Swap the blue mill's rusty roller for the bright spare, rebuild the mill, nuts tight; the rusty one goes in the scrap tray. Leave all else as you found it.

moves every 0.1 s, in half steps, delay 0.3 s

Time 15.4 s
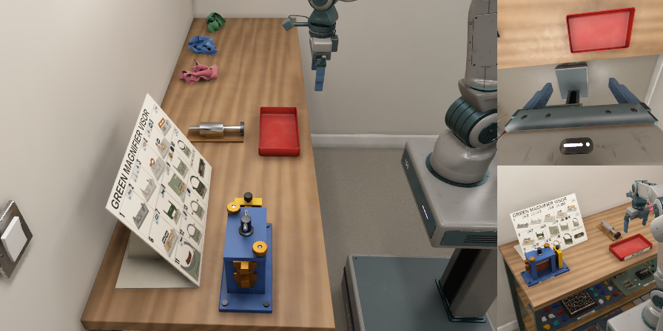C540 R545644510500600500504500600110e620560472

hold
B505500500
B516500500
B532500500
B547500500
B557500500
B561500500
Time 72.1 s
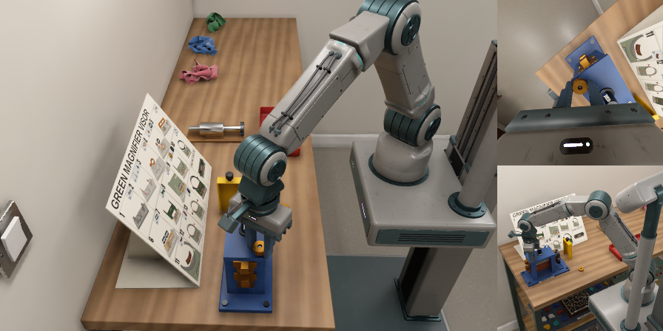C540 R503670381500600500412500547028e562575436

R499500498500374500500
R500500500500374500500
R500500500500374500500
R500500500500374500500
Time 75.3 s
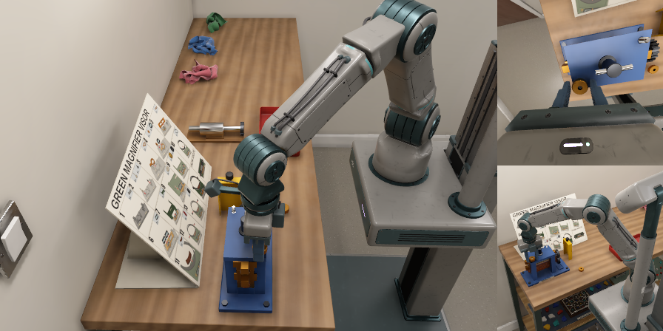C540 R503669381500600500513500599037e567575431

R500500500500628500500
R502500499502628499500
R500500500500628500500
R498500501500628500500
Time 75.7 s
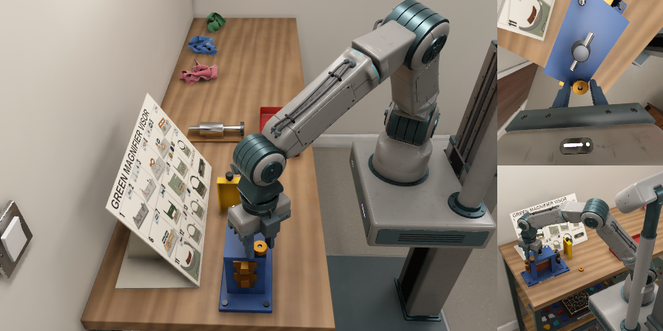C540 R503669381500600500590500544037e570576426

R500500500500624500500
R500500500500604500500
R500498500500580500463
R501500502500546500500
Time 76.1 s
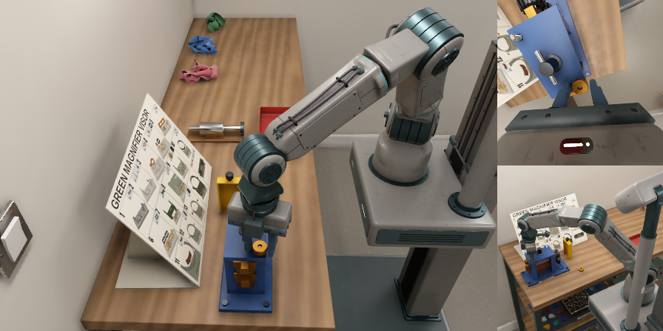C540 R503670381500600500591500459037e575578421

hold
hold
hold
hold
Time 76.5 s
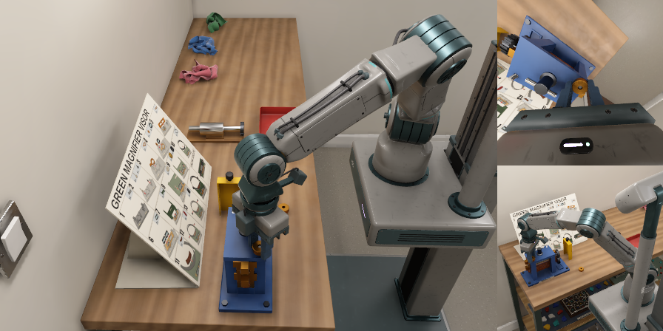C540 R503669381500600500562500421029e577580417

R502500499500474500500
R502500499500442500500
R500500500500408500500
R500500500500386500500
R500500500500374500500
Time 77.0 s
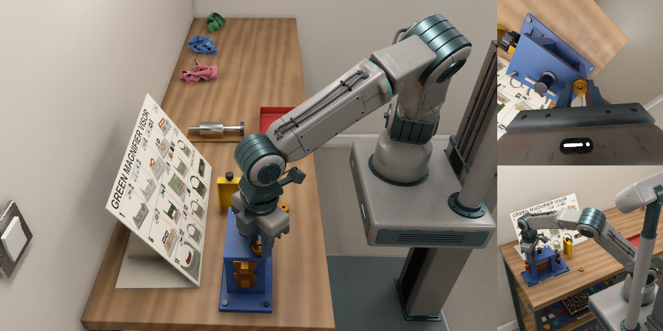C540 R503669381500600500570500428029e577580418

R500500500500372500500
R500500500500374500500e485492521
R500500500500374500500
R500500500500372500500
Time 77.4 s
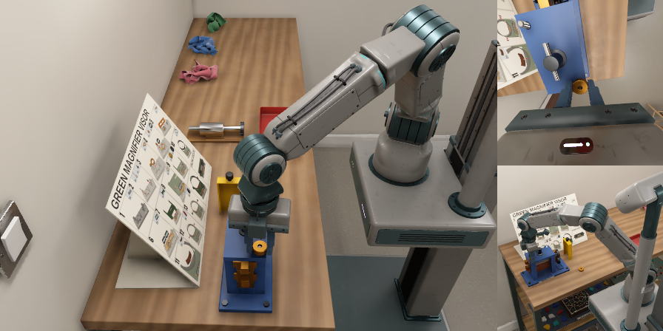C540 R503669381500600500600500498029e573578422

R500500500500372500500
R500500500498372501500
R500500500498372501500
R500500500500372500500
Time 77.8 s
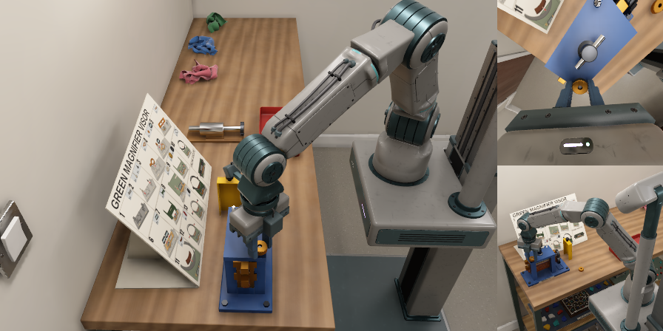C540 R503669381501600500574499567029e570576427

R500500500500372500500
R499500498498372501500
R499500498498374501500
R499500498500374500500
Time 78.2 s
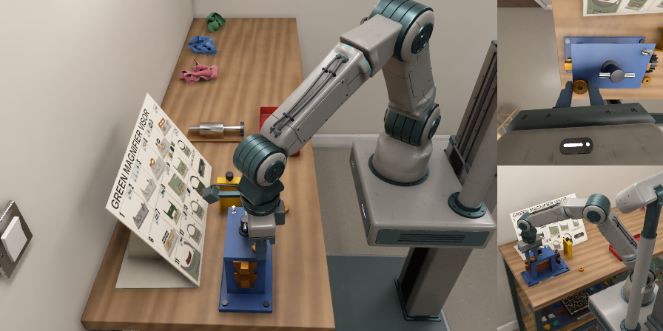C540 R503669381501600501495499600029e566575432

R499500498500372500500
R499500498500372500500e485500517
R499500498500372500500
R499500498500372500500
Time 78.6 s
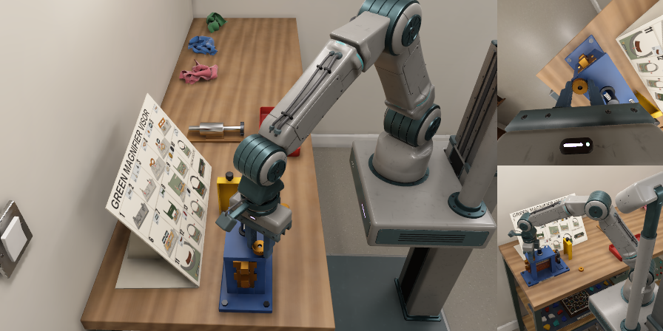C540 R503669381500600501414500551029e562575436

R500500500499372498500
R500500500500374500500
R500500500500374500500
R500500500500372500500
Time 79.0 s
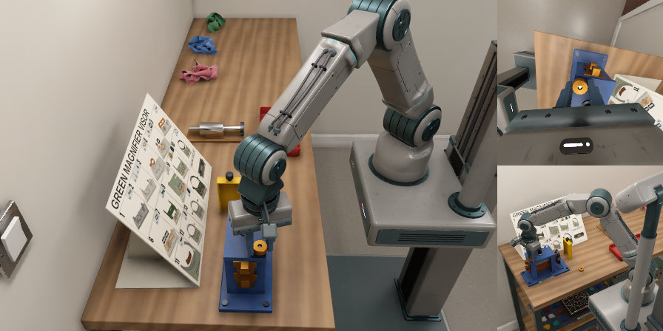C540 R503669381500600500403500477029e558575440

R500500500500376500500
R500500500500394500500
R500500500500420500510
R500500500500454500508
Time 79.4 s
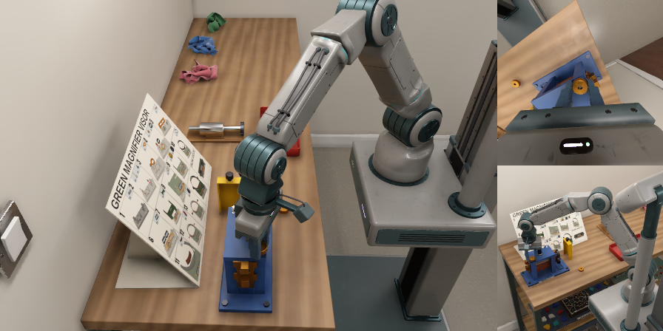C540 R503669381500600500456500410029e554576445

hold
hold
R501500502500504500500
R501500502500526500500
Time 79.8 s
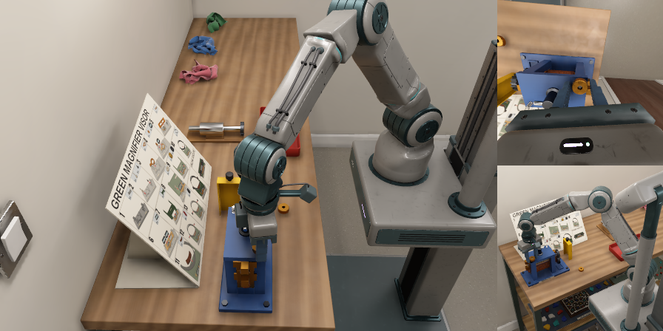C540 R503669381500600500513500401037e551577448

R500500500500554500500e516496485
R500500500500588500500
R502498499500612500500
R500498500500624500500
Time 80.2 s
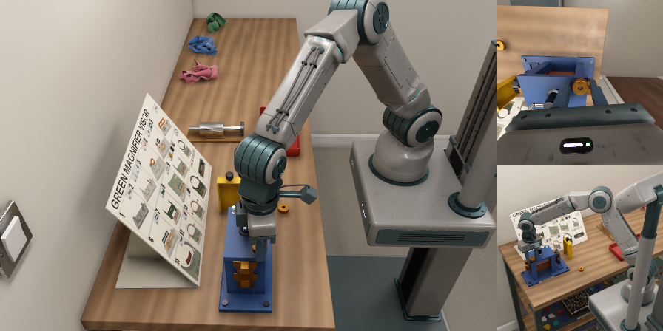C540 R503669381500600500502500400037e551577447

R500498500500624500500
R500500500500624500500
R500500500500626500500
R500500500500626500500
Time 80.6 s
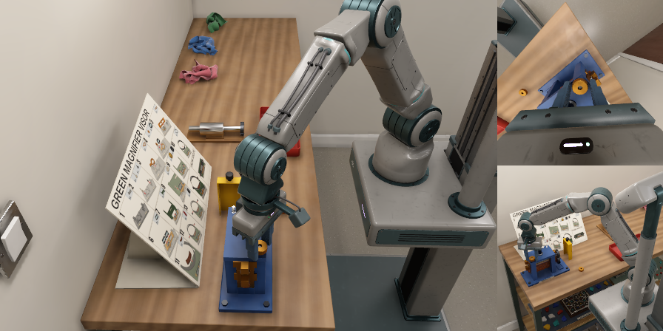C540 R503669381500600500433500426037e555576443

R500500500500626500500
R501500502500626500500
R501500502500626500500
R500500500500626500500e523500476
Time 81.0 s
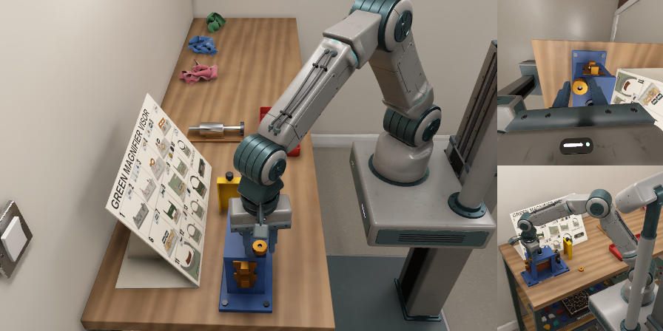C540 R503669381500600500400500503037e559575439

R500500500500626500500
R500500500500624500500
R500500500500624500500
R500500500499626498500
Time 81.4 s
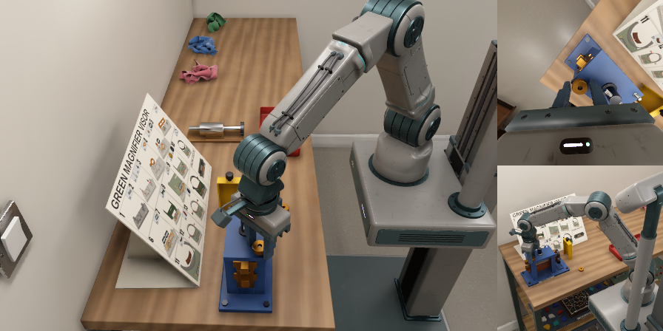C540 R503669381500600500438500578037e563575435

R500500500500626500500
R500500500500626500500
R500500500500624500500
R500500500500626500500e523506473
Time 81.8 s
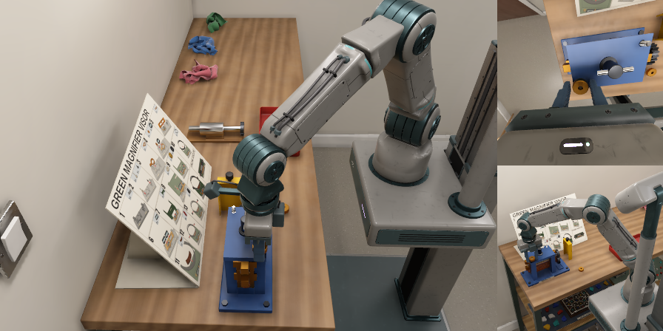C540 R503669381501600500519500598037e566575431

R501500502500626500500
R502500499500626500500
R500500500500622500500
R498500501500604500500
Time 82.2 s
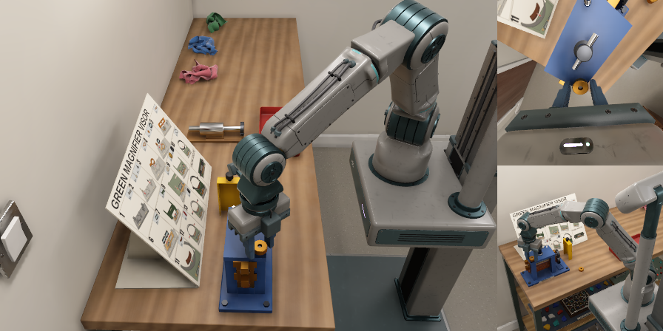C540 R503669381500600500587499549037e570576427

R500500500500578500463
R501500502500544500500
hold
hold
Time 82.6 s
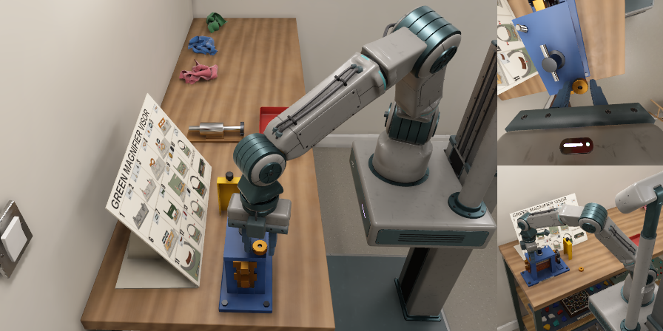C540 R503669381500600500598500481037e574578422

R501500502500500500500
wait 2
R501500502500472500500
R501500502500442500500
R501500502500408500500
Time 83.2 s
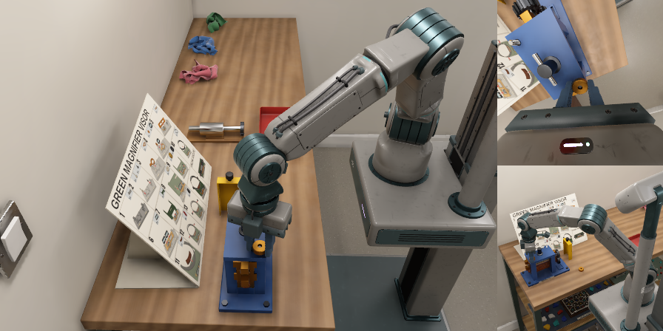C540 R503669381500600500592500462028e575578421

R501500502500388500500
R501500502500376500500
R501498502500374500500
R498498501500372500500e484494520
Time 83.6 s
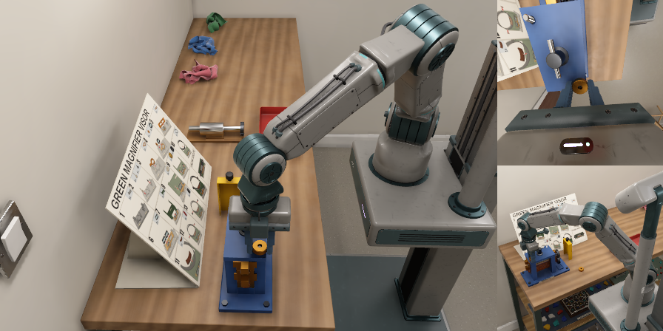C540 R503669381500600500600500505028e573578423

R498498501498372501500
R498498501498374501500
R498498501498374501500
R498498501498372501500
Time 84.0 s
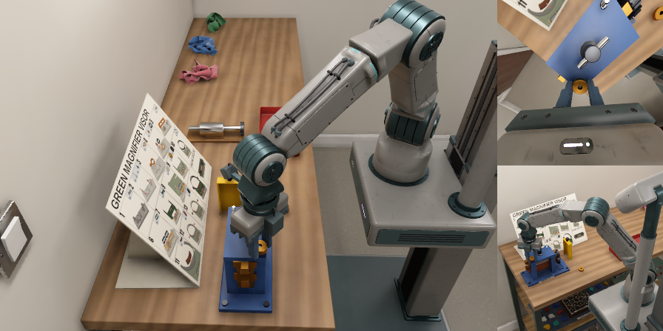C540 R503669381501600500560499580028e569576428

R497498499498372501500
R497498499498372501500
R499498498498374501500
R499498498498374501500
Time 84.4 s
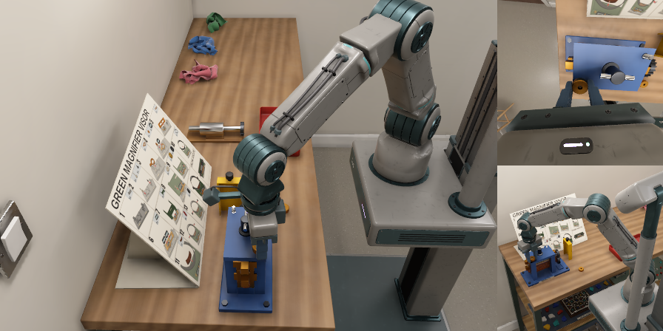C540 R503669381501600501477500597028e566575432

R499498498498374501500
R499498498500372500500
R499498498500372500500
R499498498499372498500e485502517
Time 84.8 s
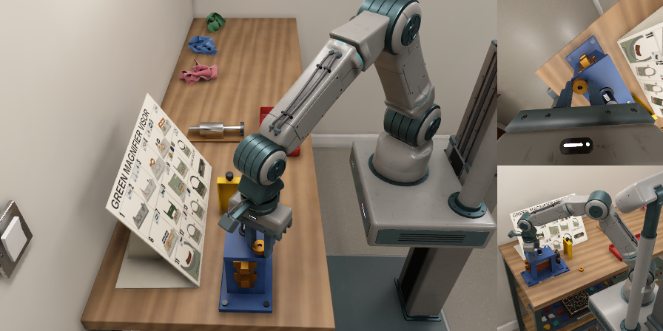C540 R503669381500600501411500545028e562575437

R499500498499374498500
R499500498500374500500
R500500500500372500500
R502500499499372498500
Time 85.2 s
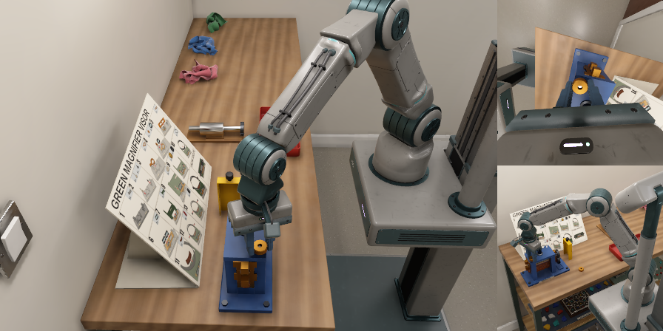C540 R503669381500600501408500460028e558575441

R502500499500376500500
R502500499500394500500
R500500500500420500510
R501500502500454500509
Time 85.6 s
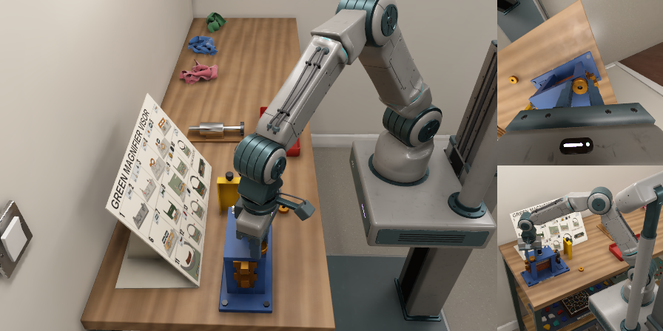C540 R503669381500600500471500404028e554576445

hold
hold
R500500500500506500500
R500500500500528500500
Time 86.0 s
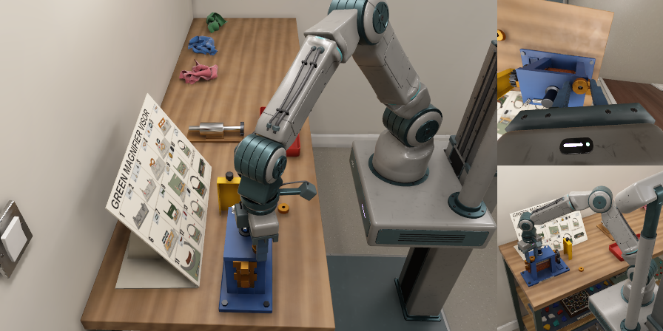C540 R503669381500600500519500402037e551577448

R500498500500554500500
R500498500500586500500
R500500500499610498500
R500500500499624498500
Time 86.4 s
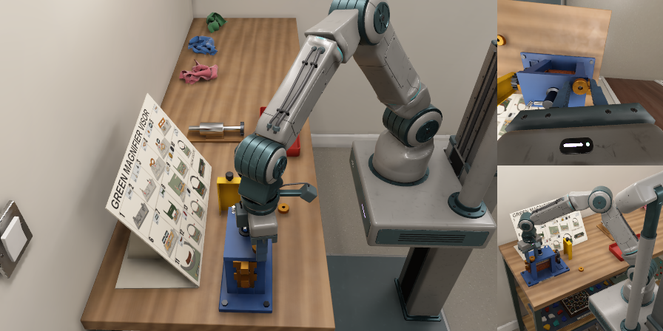C540 R503669381500600500508500400037e551577447

R500500500500626500500
R500498500500626500500
R502500499500626500500e526496474
R500500500500626500500
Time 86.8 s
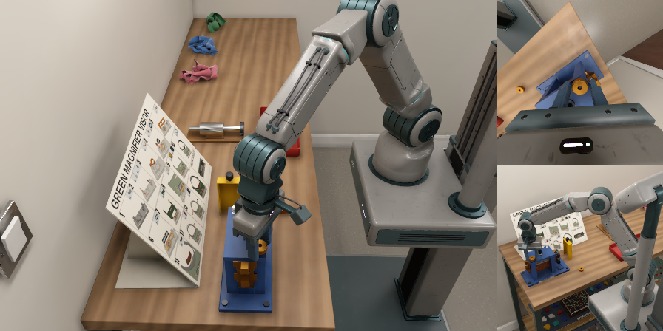C540 R503669381500600500438500422037e554576444

R500500500502624499500
R501498502500624500500
R501500502500626500500
R502500499500626500500
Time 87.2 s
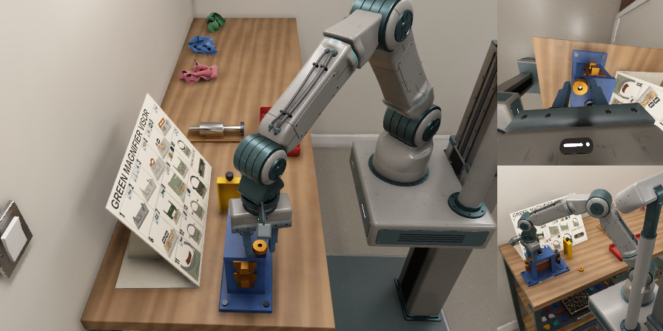C540 R503669381500600500400500497037e559575439

R500500500500626500500
R498500501500626500500
R501500502500626500500
R500500500499626498500
